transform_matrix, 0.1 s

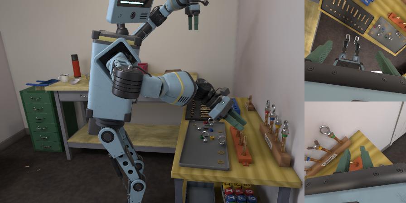R 475 -575 180, 66 -44 -61, -67 -72 -20, 26. L 453 26 537, 1 0 -100, 0 -100 0, 110. Base. Camera 72 -1334 558, 8 95 -31, 99 -10 -6
right matrix: 0.349 -0.666 0.659 0.475 -0.539 -0.718 -0.440 -0.575 0.766 -0.202 -0.610 0.180; gripper: 0.026
left matrix: 1.000 0.001 0.009 0.453 0.001 -1.000 0.002 0.026 0.009 -0.002 -1.000 0.537; gripper: 0.110
base: 0.000 0.000 0.000

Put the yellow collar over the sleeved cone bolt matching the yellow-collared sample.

right matrix: 0.455 -0.697 0.554 0.477 -0.609 -0.697 -0.377 -0.543 0.650 -0.166 -0.742 0.165
left matrix: 1.000 0.000 0.009 0.453 0.000 -1.000 0.002 0.026 0.009 -0.002 -1.000 0.536
